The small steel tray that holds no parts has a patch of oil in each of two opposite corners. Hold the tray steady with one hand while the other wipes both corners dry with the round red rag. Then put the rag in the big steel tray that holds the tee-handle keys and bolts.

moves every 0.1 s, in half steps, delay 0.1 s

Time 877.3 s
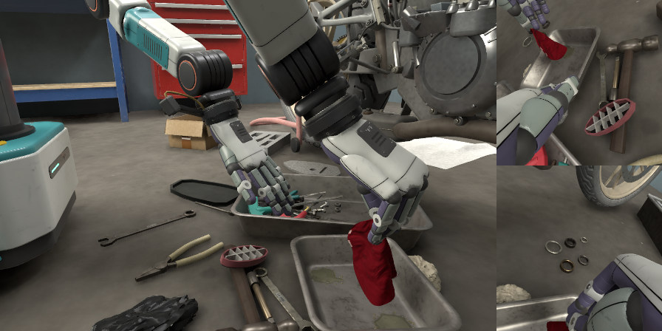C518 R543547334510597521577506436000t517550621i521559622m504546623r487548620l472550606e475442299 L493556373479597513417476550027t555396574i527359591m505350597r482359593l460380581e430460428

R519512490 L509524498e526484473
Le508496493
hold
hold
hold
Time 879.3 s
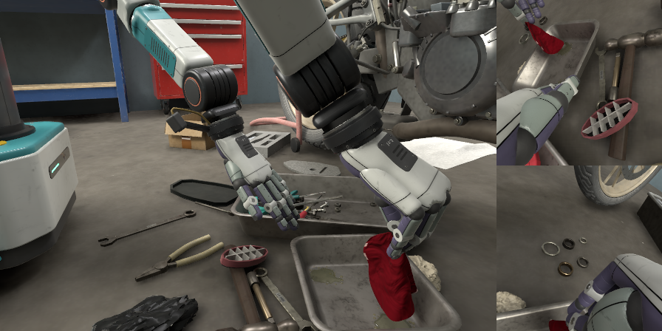C518 R547550332510597520577506436000t517550621i521559622m504546623r487548620l472550606e477443303 L494561372479597512416476549027t555396574i527359591m505350597r482359593l460380581e437457422

hold
L500508500
L498518502500500498500
L498518502
L498516502
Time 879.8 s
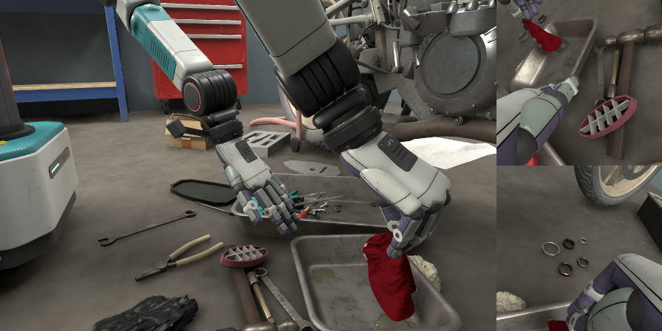C518 R547550332510597520577506436000t517550621i521559622m504546623r487548620l472550606e477443303 L494563373480597512416476549027t555396574i527359591m505350597r482359593l460380581e438456419

L500512502
L500508502
L500506500
L500506500
hold
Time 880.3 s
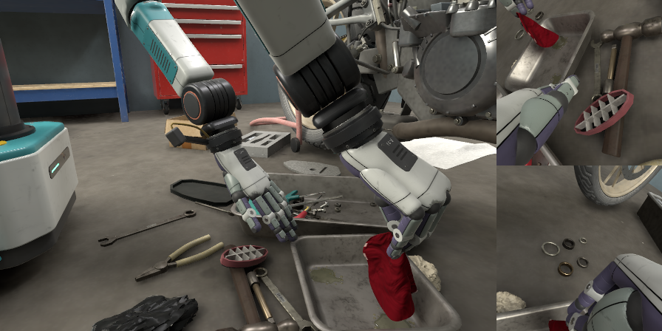C518 R547550332510597520577506436000t517550621i521559622m504546623r487548620l472550606e477443303 L494566373480597512416477550027t555396574i527359591m505350597r482359593l460380581e441452413

L498500502e506494491
Le503496497
Lm500501501
hold
L500500500
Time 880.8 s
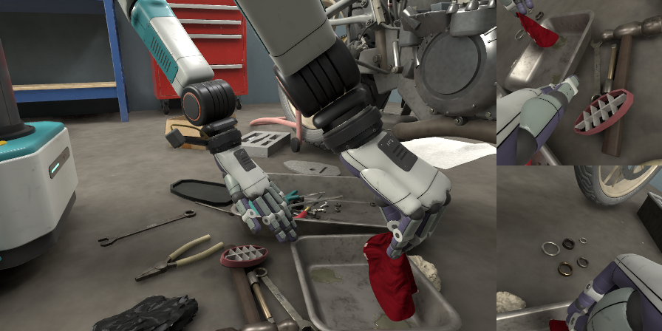C518 R547550332510597520577506436000t517550621i521559622m504546623r487548620l472550606e477443304 L494567373480597512416477549027t555396574i527359591m505349596r482359593l460380581e443450410

Le502500500
hold
Lm500502502
hold
R500502500 Lm499502502
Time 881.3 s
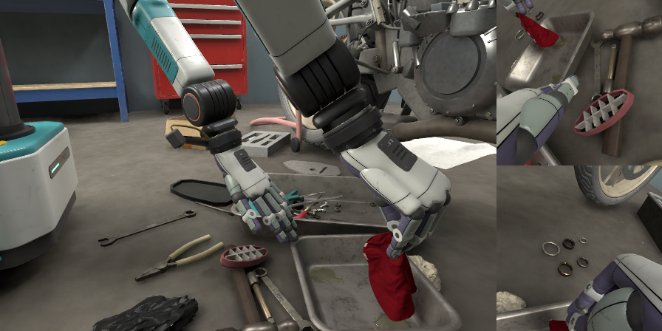C518 R547550332510597520577506436000t517550621i521559622m504546623r487548620l472550606e477443303 L494567373481597512416477550027t555396574i527359591m505350596r482359593l460380581e443450410

R506518501 Lm499502503
R511536504
R515548507
R515550507
R513544505 Lm500502502
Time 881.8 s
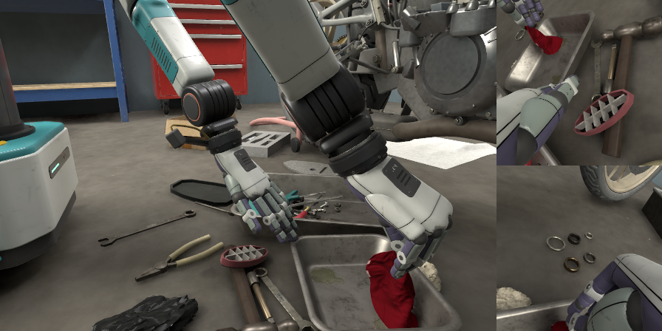C518 R549559333510597521577506436000t517550621i521559622m504546623r487548620l472550606e478448313 L494567373481597512416477550027t555396574i527359591m504350596r482359593l460380581e443450410

R507536504
R480532506
R456526507 Lm500503503
R444522504
R443516506
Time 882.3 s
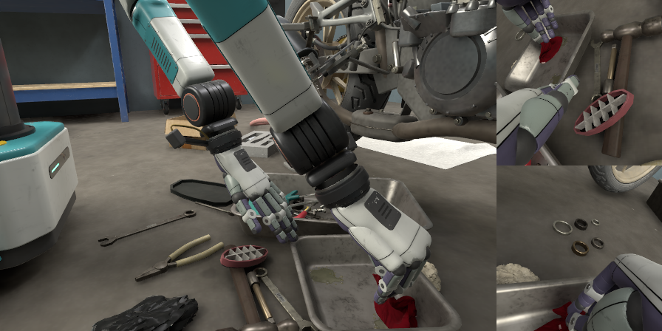C518 R544568335510597521577506436000t517550621i521559622m504546623r487548620l472550606e477453327 L494567373481597512416477550027t555396574i527359591m504350596r482359593l460380581e443450410

R443508508e472504461
R450496506e478498452 Le500500500
R478468495e489484436 Lm499502503
R512444484e505470428 Le499504506
R542438468e521462441 Lm499504504
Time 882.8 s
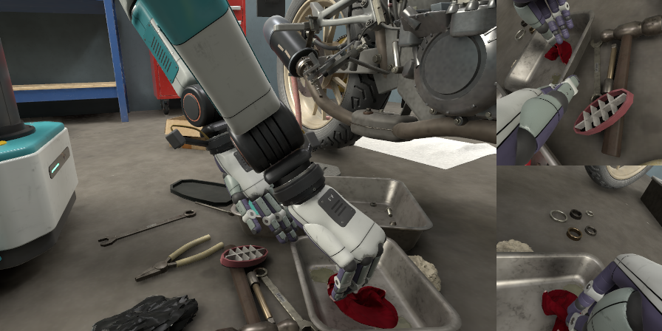C518 R534565335510597520577505436000t517550621i521559622m504546623r487548620l472550606e470453315 L494567373481597512416477550027t555396574i527359591m504350596r482359593l460380581e443450408

R561452456500500500500e530466465 Lm500503503e499502504
R568480451
R561508456 Lm500502503
R536530475 L498500500500500502500
R508538491 Lm500503504
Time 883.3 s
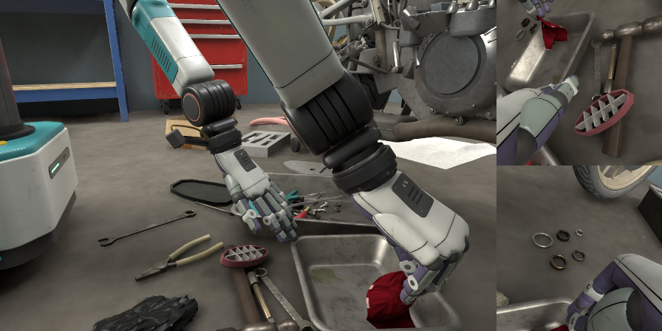C518 R549559324510597520577505436000t517550621i521559622m504546623r487548620l472550606e477447311 L494567373481597512416477550026t555396574i527359591m504350597r482359593l460380581e443450410

R475528501
R453508502
R443500500 L498498502
R442500504
R442502504e473496464
